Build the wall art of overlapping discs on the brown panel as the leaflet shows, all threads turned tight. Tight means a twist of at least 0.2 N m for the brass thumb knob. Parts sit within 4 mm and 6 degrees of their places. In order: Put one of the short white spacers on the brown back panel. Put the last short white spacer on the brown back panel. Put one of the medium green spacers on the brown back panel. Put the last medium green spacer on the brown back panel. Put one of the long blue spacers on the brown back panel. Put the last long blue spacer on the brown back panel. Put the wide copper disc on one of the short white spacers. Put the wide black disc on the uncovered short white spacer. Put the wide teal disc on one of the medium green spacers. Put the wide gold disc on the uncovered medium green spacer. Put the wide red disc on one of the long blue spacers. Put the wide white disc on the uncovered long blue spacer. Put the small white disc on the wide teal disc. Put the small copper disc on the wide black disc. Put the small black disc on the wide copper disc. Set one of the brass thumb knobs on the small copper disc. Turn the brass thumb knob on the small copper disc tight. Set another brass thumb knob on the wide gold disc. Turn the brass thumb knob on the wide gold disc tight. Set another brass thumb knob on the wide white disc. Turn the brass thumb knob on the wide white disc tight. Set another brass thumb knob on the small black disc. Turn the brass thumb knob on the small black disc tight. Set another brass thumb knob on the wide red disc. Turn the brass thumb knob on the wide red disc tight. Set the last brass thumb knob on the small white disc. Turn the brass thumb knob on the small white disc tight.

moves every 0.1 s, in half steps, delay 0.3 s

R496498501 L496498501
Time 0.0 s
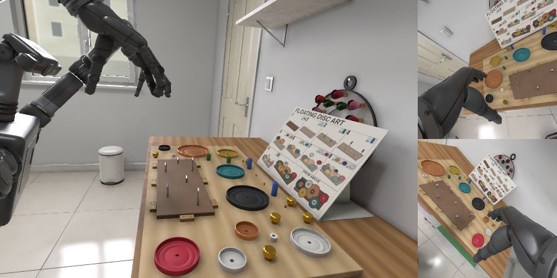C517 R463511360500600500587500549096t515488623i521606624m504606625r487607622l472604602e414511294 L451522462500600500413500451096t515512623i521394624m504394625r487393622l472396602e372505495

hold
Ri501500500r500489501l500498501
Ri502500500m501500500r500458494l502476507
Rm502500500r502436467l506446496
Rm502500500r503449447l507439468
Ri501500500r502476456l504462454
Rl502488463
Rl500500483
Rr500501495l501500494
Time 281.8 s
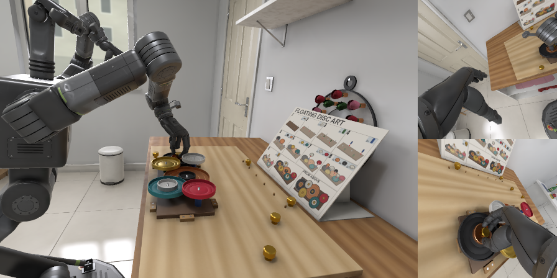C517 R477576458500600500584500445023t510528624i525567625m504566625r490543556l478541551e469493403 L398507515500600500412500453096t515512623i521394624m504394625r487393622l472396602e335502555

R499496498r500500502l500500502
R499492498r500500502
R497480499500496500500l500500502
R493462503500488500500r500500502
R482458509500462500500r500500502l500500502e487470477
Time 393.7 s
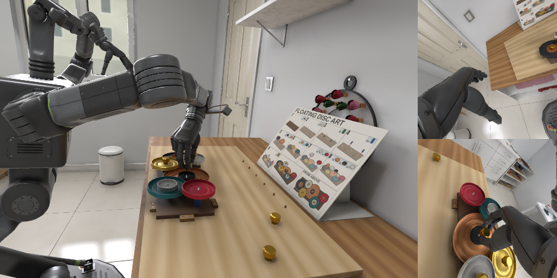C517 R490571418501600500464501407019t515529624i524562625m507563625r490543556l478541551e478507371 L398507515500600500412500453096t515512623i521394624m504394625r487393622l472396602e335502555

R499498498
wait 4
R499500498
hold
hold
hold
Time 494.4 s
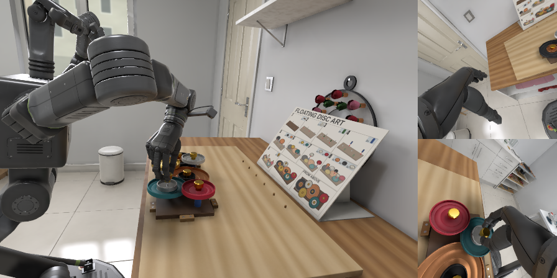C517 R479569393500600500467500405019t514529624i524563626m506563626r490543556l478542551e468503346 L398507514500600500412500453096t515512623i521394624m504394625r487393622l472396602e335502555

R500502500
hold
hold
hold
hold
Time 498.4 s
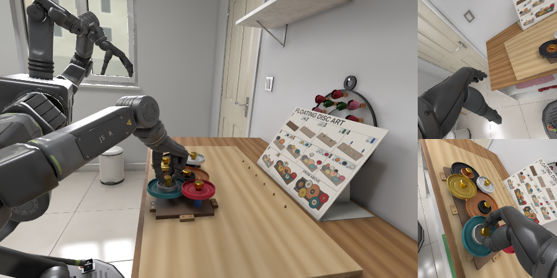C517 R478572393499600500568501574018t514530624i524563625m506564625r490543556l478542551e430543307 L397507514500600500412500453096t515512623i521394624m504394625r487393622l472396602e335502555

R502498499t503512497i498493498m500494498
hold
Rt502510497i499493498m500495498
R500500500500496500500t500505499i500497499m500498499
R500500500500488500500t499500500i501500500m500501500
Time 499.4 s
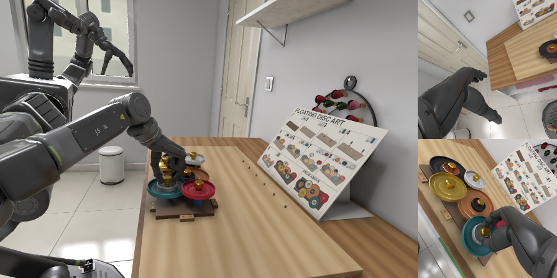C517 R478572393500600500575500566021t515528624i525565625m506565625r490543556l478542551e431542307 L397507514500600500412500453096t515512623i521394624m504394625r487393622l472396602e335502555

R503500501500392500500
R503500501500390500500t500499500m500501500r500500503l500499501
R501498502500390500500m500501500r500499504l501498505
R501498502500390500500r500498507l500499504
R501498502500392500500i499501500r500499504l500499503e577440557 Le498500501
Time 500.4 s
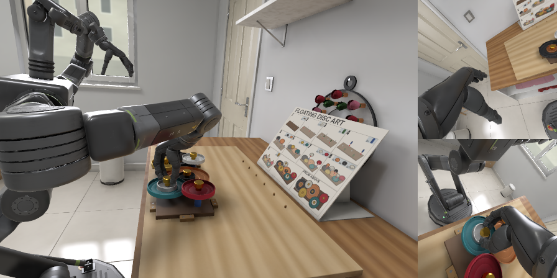C517 R479571393501600500421501562029t515525624i524569625m506569625r490541562l478540556e454525321 L398507514500600500412500453096t515512623i521394624m504394625r487393622l472396602e335502555

R499498503500392500500r500499501e537472559
R498500501499392498500r500499501
R498502501499390498500
R498504501500392500500l501499501e513474536
R498502501500392500500e505460530
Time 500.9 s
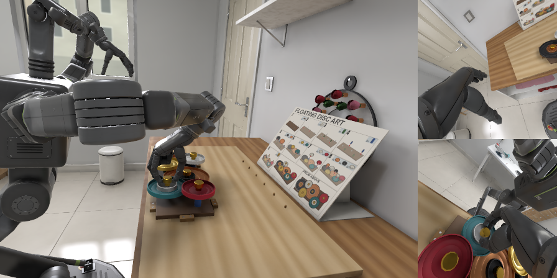C517 R479572393500600501405500470029t515525624i523569625m506569625r490541565l478540559e467517337 L398507514500600500412500453096t515512623i521394624m504394625r487393622l472396602e335502555

R500496500500422500500
R498496501498464501500
hold
hold
hold
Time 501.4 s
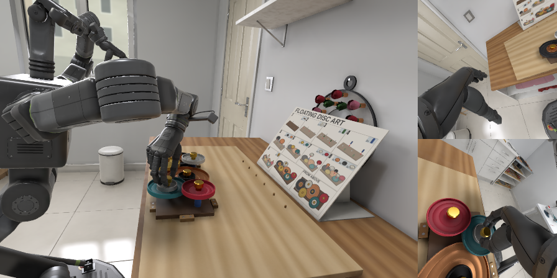C517 R479572393500600501464501407029t515525624i523569625m506569625r490540566l479539560e470511345 L398507515500600500412500453096t515512623i521394624m504394625r487393622l472396602e335502555

R500500500t500502501i500496500m500496500
R500500500500504500500t500504501i500495500m500495500
R500500500500512500500t500504500i500495500m500495500
R499500498500522500500t500506500i500495500m500494500
R500498500502542499500t500503500i500499500m500499500
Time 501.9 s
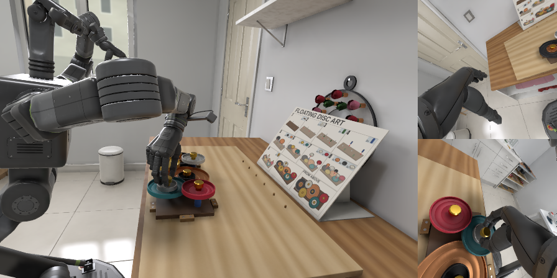C517 R479572393500600500467500406028t515525624i523569625m506568626r490540566l479539560e471511346 L398507515500600500412500453096t515512623i521394624m504394625r487393622l472396602e335502555

R500498500502564499500t501508498i500497499m500496498r500500499l500500499e494500489
R500500500500586500500t502515495i499493497m500493496r500500497l500500498
R499500498500598500500t503520493i499490497m500489495l501500497
R499498498500604500500r500500497e481518460
R499498498500606500500t503520494i498490497r500500497l501501497
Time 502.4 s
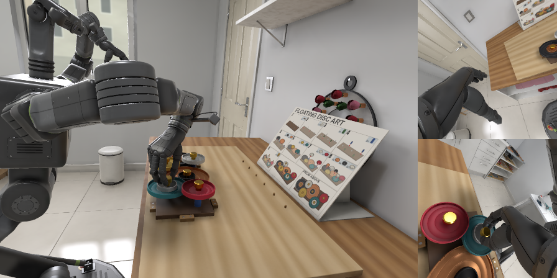C517 R479572393500600501441501419021t514529625i524565626m506565626r490540566l479539559e470512345 L398507514500600500412500453096t515512623i521394624m504394625r487393622l472396602e335502555

R499498498500608500500r500500497e463520441
R499498498502606499500r500500497l500500498
R500498500500606500500r500500497l500500498
R500498500500606500500
R499498498500606500500r500501497l500501498
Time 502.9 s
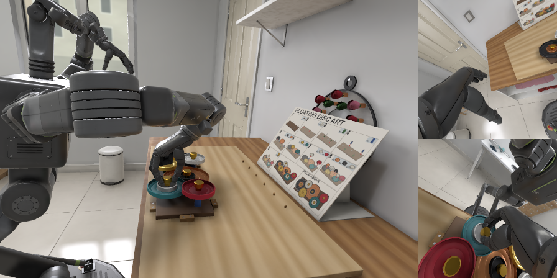C517 R479573393500600500400500497018t515530624i524563625m506564625r490540561l479540555e465516334 L398507514500600500412500453096t515512623i521394624m504394625r487393622l472396602e335502555

R499498498499606498500
R500498500500606500500
R500498500500608500500r499501499l500501499
R500498500500608500500
R500498500499608498500
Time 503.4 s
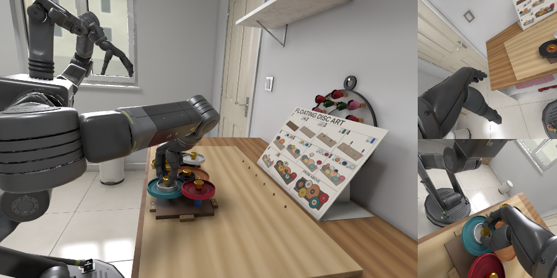C517 R479573393500600499439501579018t515531624i524564625m506564625r491541557l479540552e450528317 L398507514500600500412500453096t515512623i521394624m504394625r487393622l472396602e335502555

R500498500499608498500r500502499l500501499e446546480
R500498500500606500500
R501498502500604500500
R501498502500600500500
R501496502502566499500
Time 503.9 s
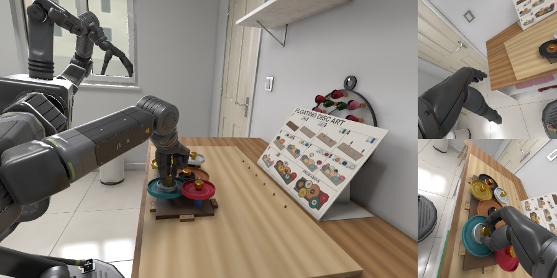C517 R479573393500600499529501596018t515531624i524564625m506564625r490542556l478541551e433542307 L397507514500600500412500453096t515512623i521394624m504394625r487393622l472396602e335502555

R503496501502530499500
hold
hold
R503496501498494501500t502516495i499492498m500492497
R500496500498484501500t501506498i500497499m500497499e498510501
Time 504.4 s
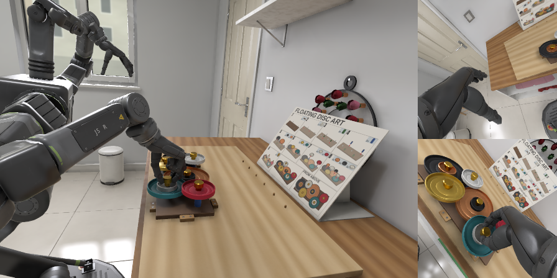C517 R478573393500600500582500557018t515531624i524564625m506564625r490543556l478542551e431542307 L398507514500600500412500453096t515512623i521394624m504394625r487393622l472396602e335502555

R500494500500464500500t500499500i500501500m500501500
R500494500500442500500t499499500m500501500
R501494502500418500500t499498500i499501500m500502500
R501496502500404500500t499498500i500502500m500502500
R501498502500396500500t500495500i500504500m500504500r500499501l500500501
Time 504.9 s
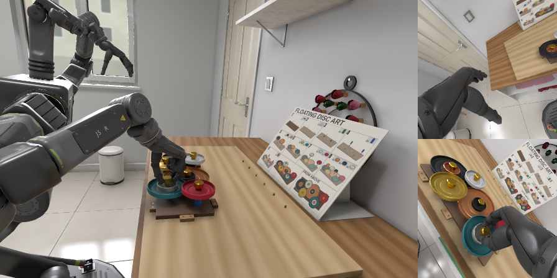C517 R478572393500600499575501566020t516530625i524565626m506564626r490543556l478542551e431543307 L398507514500600500412500453096t515512623i521394624m504394625r487393622l472396602e335502555

R503500501500392500500t500496500r500498504l500498504
R503500501500390500500i500501500r500499503l500499503
R501498502500392500500r500498506l500499504
R501498502501390502500r500499504e576442549
R501498502501390502500r500500504l501498504e575436558 Le495496498
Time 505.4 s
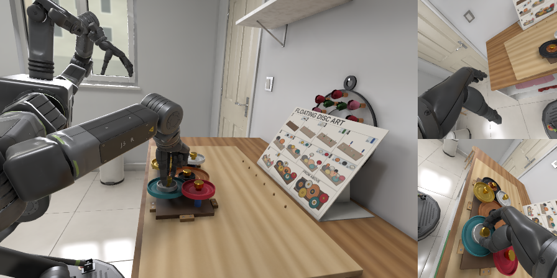C517 R479572393500600499501501600029t516525625i524569626m506569626r490542557l478542552e437538309 L397507514501600500412501453096t515512623i521394624m504394625r487393622l472396602e335502555

R501498502500390500500r500500503
R501500502499392498500l501499503
R499498503500392500500r500500502e561458571
R499498503500390500500r500500502
R501498502500390500500l500500501e543466565
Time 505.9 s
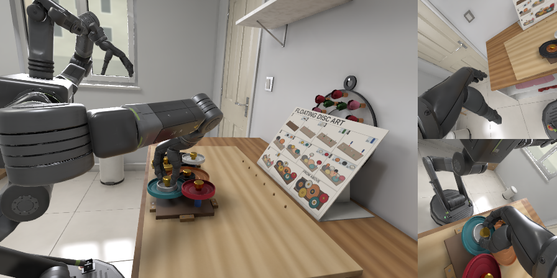C517 R479572393500600500418500558030t515524625i524569626m506570626r490541564l478539558e455524322 L398507514500600500412500453096t515512623i521394624m504394625r487393622l472396602e334501555

R501500502500390500500
R498500501499392498500
R498502501499392498500e522488543
R498502501500392500500e512474532
R498500501498398501500e505468526
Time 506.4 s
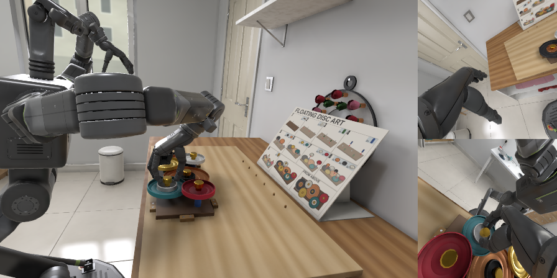C517 R479572393500600501406500466030t515524625i524569626m506570626r490541566l479539560e468516338 L398507514500600500412500453096t515512623i521394624m504394625r487393622l472396602e335502555

R498498501498430501500
R500498500500470500500
hold
hold
hold
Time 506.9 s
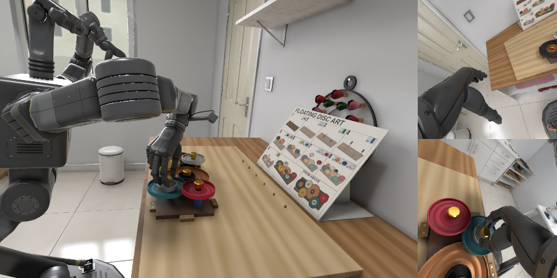C517 R479572393500600500465500406030t515524625i524569626m506570626r490541566l479539560e471511346 L398507515500600500412500453096t515512623i521394624m504394625r487393622l472396602e334501555

R498500501t500506500i500494500m500494500
R498500501500504500500
R498500501500512500500i500494500m500494500
R498498501500522500500t499505500i500499500m500499500
R500500500500542500500t500504499i499496499m500496499r500500499
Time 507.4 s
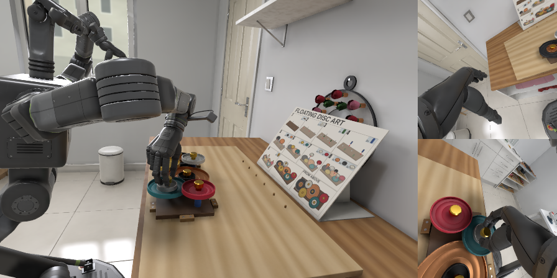C517 R479572393500600501467501406025t516526625i524566626m506567626r490541566l479539560e470511345 L398507515500600500412500453096t515512623i521394624m504394625r487393622l472396602e334501555

R500500500500564500500t501512497i499493498m499493497r500500497l500501498e497504491
R499500498500586500500t503518493i498489496m499489495l501500497
R499498498500598500500t503519493i498489496r500500497l501501497e484508470
R499498498500604500500t503520493i498488496m500489495r500500497l501501497
R500498500500606500500i498489497m500490497r500500497
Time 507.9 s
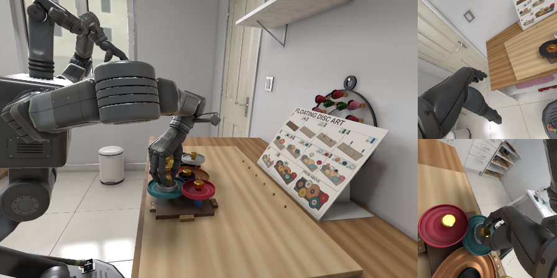C517 R479572393500600500435500424019t515530625i524564626m506564626r490541565l478539559e470512345 L398507514500600500412500453096t515512623i521394624m504394625r487393622l472396602e334501555

R500496500502608499500r500500497l500500498e466524442
R500498500502606499500m500490496r500500497l500500498
R499498498500606500500
R499498498500606500500r500501497l500501498
R500498500500608500500
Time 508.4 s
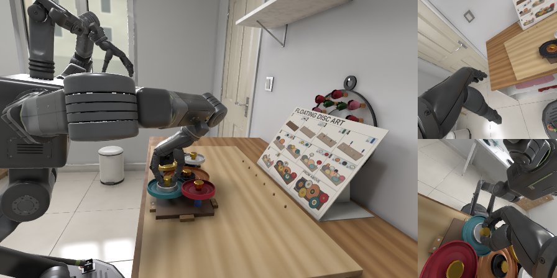C517 R479573393500600500400500507018t515530624i525563626m506564626r490541560l479540555e465516334 L398507514500600500412500453096t515512623i521394624m504394625r487393622l472396602e335501555

R498498501499608498500
R497498499499606498500r499501499l500501498
R498498501500606500500
R500498500500606500500e428566461
R500498500500608500500
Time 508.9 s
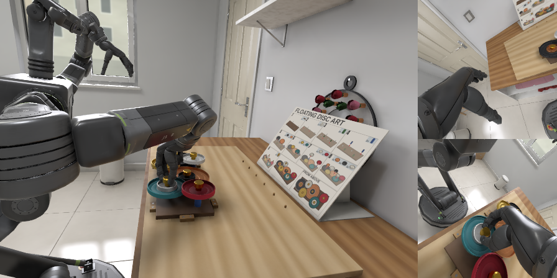C517 R479573393501600499447501585018t515530624i524563626m506563625r490542557l479541552e450528317 L398507514500600500412500453096t515512623i521394624m504394625r487393622l472396602e334501555

R498498501500608500500
R498498501500606500500e461528487
R498498501500606500500
R500496500500598500500
R501496502500566500500
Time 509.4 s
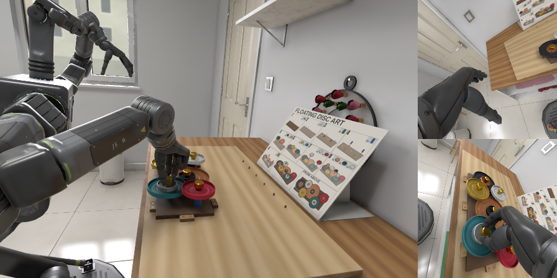C517 R478573393500600499538501593018t515530624i525563626m506563625r490542556l478542551e433542307 L397507514500600500412500453096t515512623i521394624m504394625r487393622l472396602e335502555

R501496502500528500500
hold
Rt504520493i497488496r500501499
hold
hold
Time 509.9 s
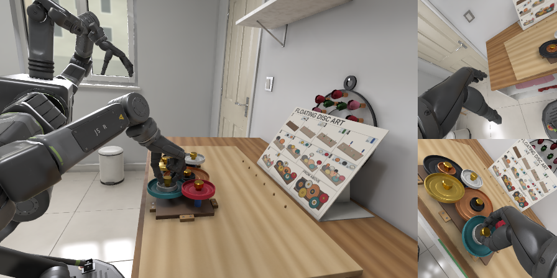C517 R478573393500600501582500557018t515530624i525563626m506564625r490542556l478542551e431542307 L398507514500600500412500453096t515512623i521394624m504394625r487393622l472396602e335501555

hold
hold
hold
R501496502498494501500t502511497i499493498m500494498
R501494502498486501500t500501500i500499500m500499500
R501492502500464500500t500499500i500501500m500501500e493512498
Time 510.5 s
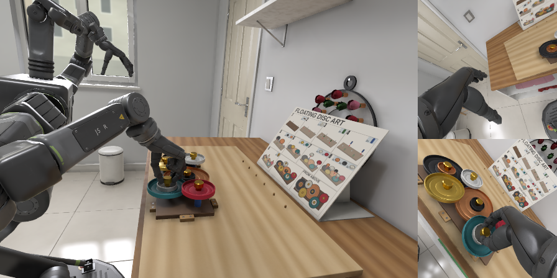C517 R478573393500600500582500557018t516530624i524563626m506563625r490543556l478542550e432542307 L398507514500600500412500453096t515512623i521394624m504394625r487393622l472396602e335501555

R498492501500442500500t499499500i500502500m500502500e491516499
R500494500500420500500t499499500i500502500m500502500e501508502
R500498500500404500500t499498500i500502500m500503500
R501500502500396500500t500496499i500504499m500504499r500499502l500499501
R503498501500392500500t500497499r500498506l501498505
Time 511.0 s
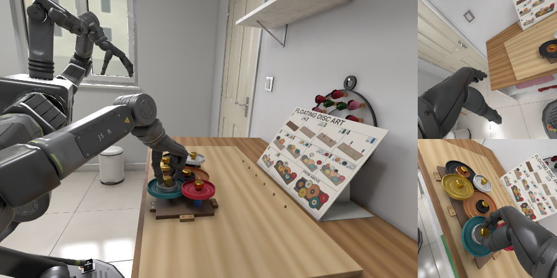C517 R478571393500600499561501579023t516528625i524565626m506566626r490543556l478542550e431544307 L397507514500600500412500453096t515512623i521394624m504394625r487393622l472396602e335501555

R503500501500392500500t500498500r500499504l500498504
R501500502500390500500r500497504l501498506
R501498502500390500500r500498504
R501498502500392500500m500499500l501500504e573438558
R501498502500392500500l500500502
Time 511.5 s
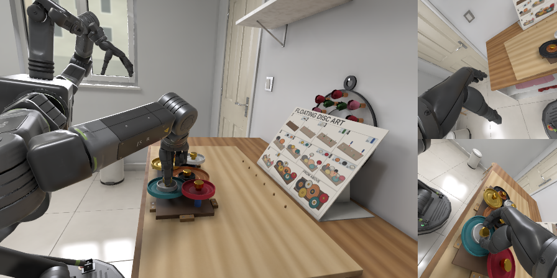C517 R479572393500600499473501596030t515524624i524569625m506570625r490541560l478540555e440536311 L398507514500600500412500453096t515512623i521394624m504394625r487393622l472396602e335501555

R501498502500390500500r500500502e567442571
R499500503500392500500r500501501l500500501
R501498502500390500500r500501501
R501498502500390500500r500501501
R501500502498392501500e538474563
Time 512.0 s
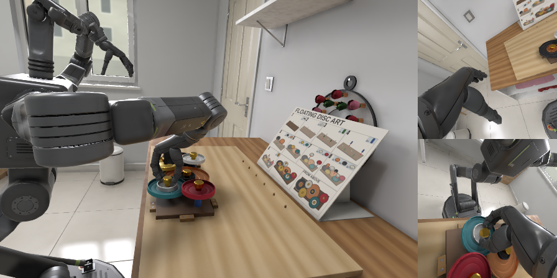C517 R479572393501600500405501532030t515524624i524570625m506569625r490539565l478539559e458522325 L398507514500600500412500453096t515512623i521394624m504394625r487393622l472396602e334501555

R498500501498392501500
R498502501500392500500e520480542
R498502501500392500500e513478534
R498500501499398498500e505472524
R498496501499432498500
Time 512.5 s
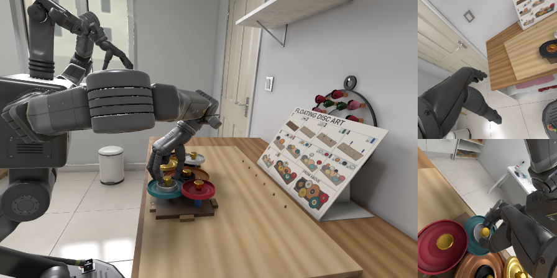C517 R479572393500600500420500440030t515524624i524570625m506569625r490540566l479539560e469515341 L398507515500600500412500453096t515512623i521394624m504394625r487393622l472396602e335501555

R499498498500470500500
hold
R500500500
hold
hold
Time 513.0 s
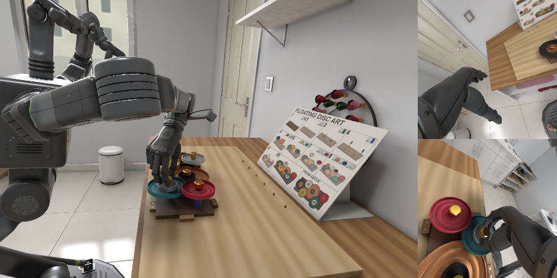C517 R479572393500600500468500405030t515524624i524570625m506569625r490540566l479539560e470511346 L398507515500600500412500453096t515512623i521394624m504394625r487393622l472396602e335501555

hold
R497500499
hold
hold
hold
R500500500t500505500i499496500m500496500
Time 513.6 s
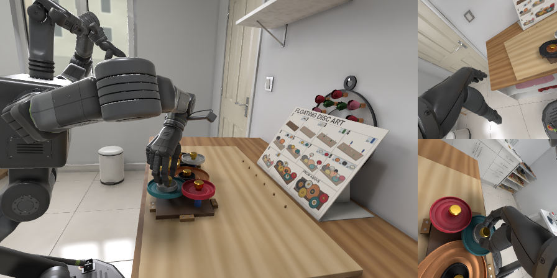C517 R479572393500600500468500405030t515524624i524570625m506569625r490540566l479539560e471511346 L398507515500600500412500453096t515512623i521394624m504394625r487393622l472396602e335501555

R502500499500504500500
R502500499500512500500t500505500i500496500m500496500
R500500500500522500500t500505500i500496500
R500498500500542500500t500499500i500496500m500501500e497496499
R500498500500564500500t500501500i500501500m500499500
R500498500500586500500t501508498i499498499m500496499r500500499l500500499
R499500498502598499500t501515496i499495498m500492497r500500497l501500497e486514469
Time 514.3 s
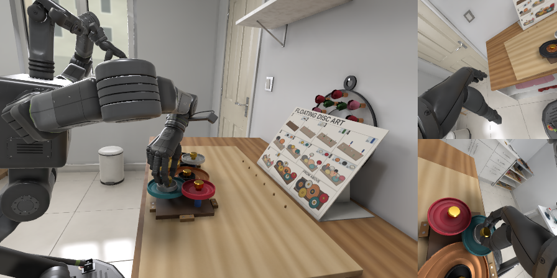C517 R479572393500600500460500408022t515529625i524565625m506566625r490540566l479539560e471511345 L398507514500600500412500453096t515512623i521394624m504394625r487393622l472396602e335501555

R499500498500604500500t502516495i499492498m499492497
R499498498500606500500t502513496i499494498m499493497r500500497
R499498498500606500500t502514495i499493498r500500497l501500497e465526440
R499498498502606499500t502516495i499492498m500492497
R497498499502608499500r500500497
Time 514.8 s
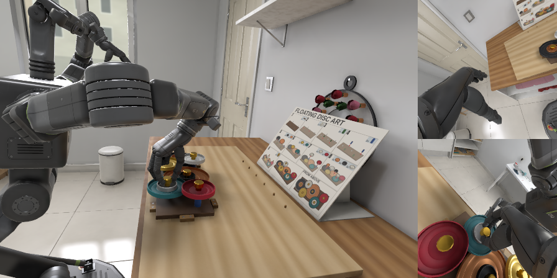C517 R479572393501600500408501460019t514531624i524565625m506565625r490540564l479539557e468513340 L398507514500600500412500453096t515512623i521394624m504394625r487393622l472396602e335501555

R497498499500602500500t502517495r500500497l500500498
R498496501500578500500t503518494i498491498m500491497l500500498
R500498500500552500500r500501498l500501498
R498498501500538500500r500501498
R499498503500536500500
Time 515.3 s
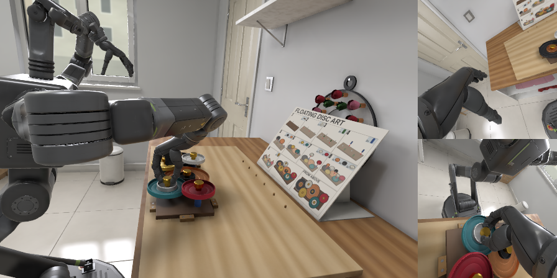C517 R479573393500600500414501550019t514531624i524564625m506564625r490540560l479539554e457522323 L398507514500600500412500453096t515512623i521394624m504394625r487393622l472396602e335501555

R500498500500534500500r499501499l500501499
R500498500500540500500
R498498501499564498500
R498498501499590498500i499491497r500502499l500501499
R498498501499602498500
